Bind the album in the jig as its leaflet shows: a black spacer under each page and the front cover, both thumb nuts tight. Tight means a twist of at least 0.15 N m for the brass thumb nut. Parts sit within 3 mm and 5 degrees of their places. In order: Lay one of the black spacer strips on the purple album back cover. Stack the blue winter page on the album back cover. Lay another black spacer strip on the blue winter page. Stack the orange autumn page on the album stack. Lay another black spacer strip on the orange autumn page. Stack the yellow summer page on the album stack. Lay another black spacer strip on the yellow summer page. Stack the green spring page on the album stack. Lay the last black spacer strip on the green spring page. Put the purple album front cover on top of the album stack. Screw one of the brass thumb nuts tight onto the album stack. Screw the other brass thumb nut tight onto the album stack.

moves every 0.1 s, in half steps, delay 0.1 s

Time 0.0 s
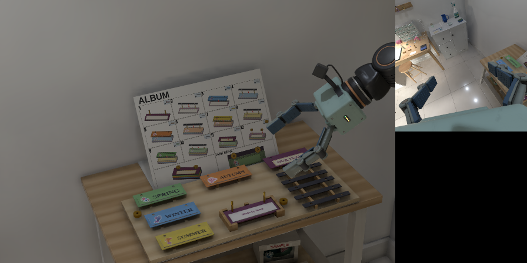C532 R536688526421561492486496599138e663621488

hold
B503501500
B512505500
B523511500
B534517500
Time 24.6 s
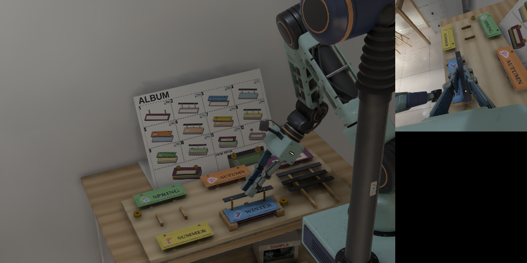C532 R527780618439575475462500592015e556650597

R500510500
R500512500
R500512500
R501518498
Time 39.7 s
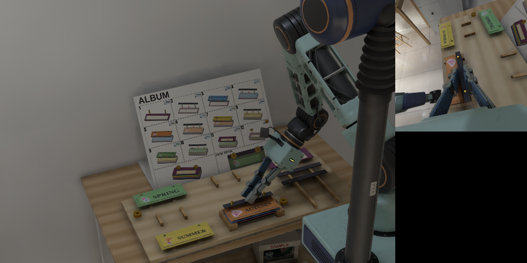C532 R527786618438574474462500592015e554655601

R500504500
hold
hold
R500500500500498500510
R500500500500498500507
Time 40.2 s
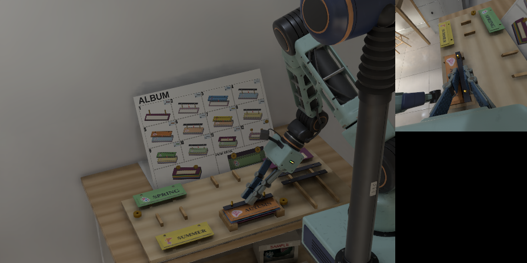C532 R527787618438575475462500592015e554656601

R500500500500500500500
hold
R500494500
R500482500
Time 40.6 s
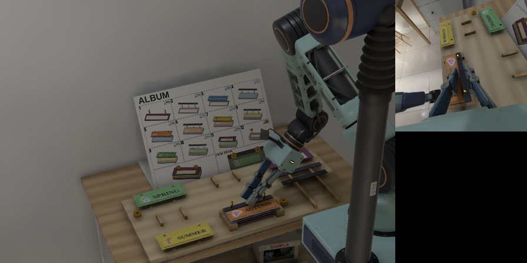C532 R527786618438575474461500592022e554655601

R488468493500500500540
R468458480500500500540
R444464465500500500540e486466451
R421482452499502502535e473480452
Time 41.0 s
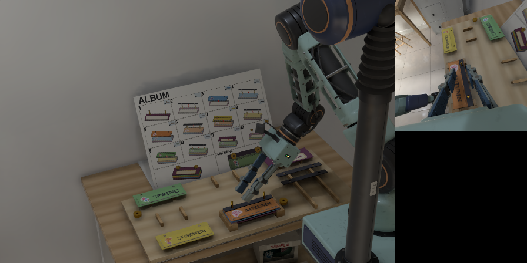C532 R518778612438574475462500592052e554649594

R408496444e468488456
R409500445e471492460
R409502442499500502500e471496463
R409508442e468504465
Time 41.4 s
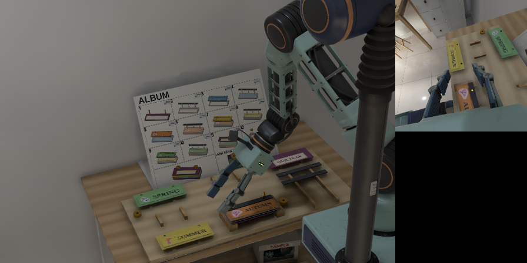C532 R500778601438574474462500593067e547647584

R417520448501502503500e464514475
R429532455e460526484
R450534471
R469524482
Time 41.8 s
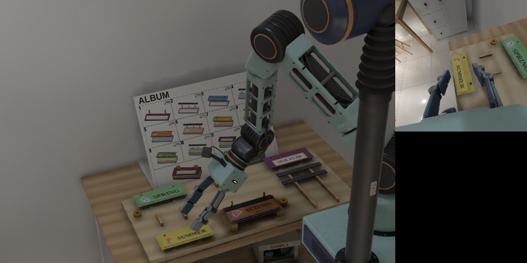C532 R484785591437573475463500593067e539651580

R485514490
R495506497
hold
R500500500
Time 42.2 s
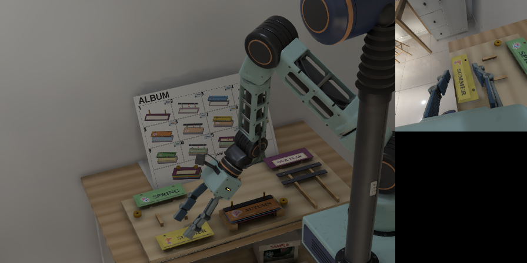C532 R482786590436573475463500593067e537653580

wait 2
R500512500
R503522499500498500500
R503524499
R500522500
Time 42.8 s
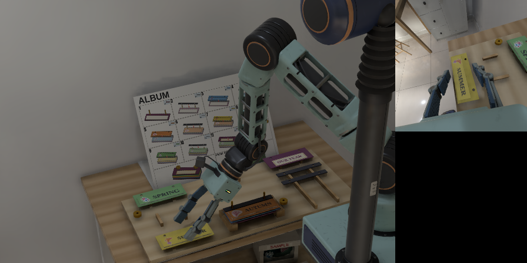C532 R483789590437573474462500593067e536656582

R500514500
R500506500
hold
hold
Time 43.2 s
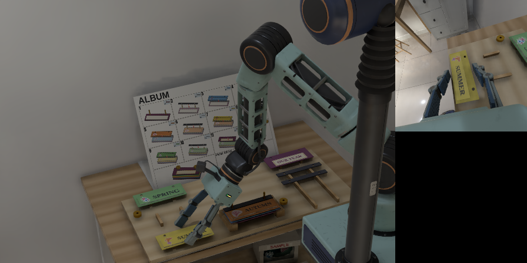C532 R483792590437573474462500593067e535657583

R500500500500500500460
R500500500500500500460
R500500500500500500460
R500500500500500500460
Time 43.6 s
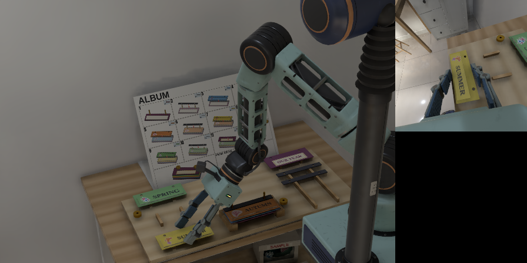C532 R483792590437573474462500593057e535657583

R500500500500500500490
R500500500500500500490
R500498500500500500490
R500490500
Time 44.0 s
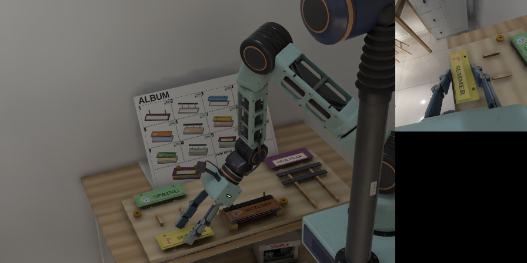C532 R483792590437573474462500593056e535657582

R500478500
R504460500
R511446505
R536446518
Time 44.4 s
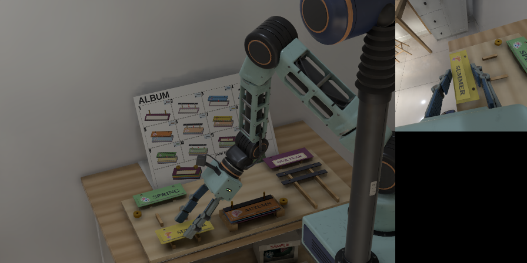C532 R484784590437573475462500593056e539650580

R562458532e538468503
R580478541
R586494543
R588502544
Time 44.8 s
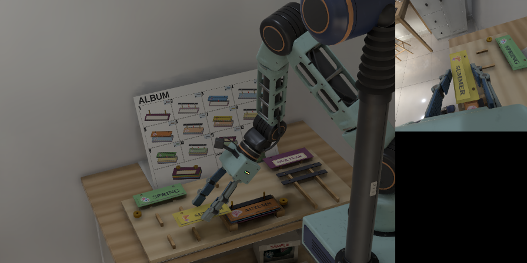C532 R500778599436573475463499593056e548646584

R589502542
R590502545e526508538
R585502542e522512536
R575504538e521512534
